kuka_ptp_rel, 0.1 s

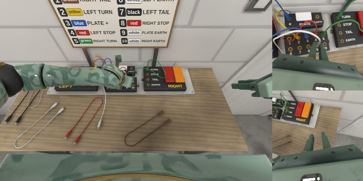R joints 29 103 -52 126 85 -29 17, 388 -403 211, 56 25 -79, 42 -91 1, 26. L joints 70 27 -99 102 52 -73 92, 497 55 90, 53 -18 -83, -34 -94 -1, 11. Torso joints 431. Base. Head 0 57. Camera 107 0 604, 54 0 -84, 0 -100 0

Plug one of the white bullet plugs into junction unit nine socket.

R: PTP_REL {A1 0.01, A2 0.00, A3 0.00, A4 0.03, A5 -0.04, A6 -0.01, A7 0.05}
L: PTP_REL {A1 -0.19, A2 -0.08, A3 -0.04, A4 -0.24, A5 -0.26, A6 0.21, A7 -0.05}
L: GRIP(0.0)
